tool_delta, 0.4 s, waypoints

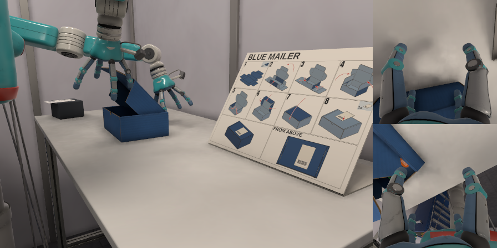R -220 59 794, -22 94 26, -84 -4 -55, 126, tips 0 -73 123, 73 0 123, 0 73 123, -73 0 123. L -53 174 1069, 35 93 -11, 88 -36 -29, 126, tips 0 73 123, 73 0 123, 0 -73 123, -73 0 123. Base. Camera 244, 0 21 98, 100 2 0

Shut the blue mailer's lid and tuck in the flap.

R480501492476501519499t500501500i500500500m500500500r501500500 L492498500500500501500t500500500i500500500m500501500r500500500 B500500500
